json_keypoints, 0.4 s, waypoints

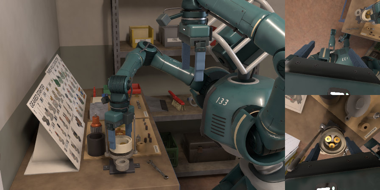R 440 -57 108, 0 0 -100, -68 -73 0, 79. L 263 187 417, 0 0 -100, 0 -100 0, 110. Base. Camera 502 987 625, -13 -94 -32, -99 14 -1
{"right": {"points": [439.7, -56.8, 228.0, 473.7, -20.7, 108.0, 406.7, -93.3, 107.9]}, "left": {"points": [262.6, 188.0, 537.1, 262.8, 122.5, 417.4, 262.7, 252.4, 416.8]}, "base": [0.0, 0.0, 0.000]}

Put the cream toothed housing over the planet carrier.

{"right": {"points": [438.8, -56.5, 219.5, 470.6, -22.9, 99.5, 408.0, -90.7, 99.4]}, "left": {"points": [262.8, 187.8, 537.1, 262.9, 122.2, 417.4, 262.9, 252.2, 416.8]}, "base": [-0.2, -0.1, 0.000]}
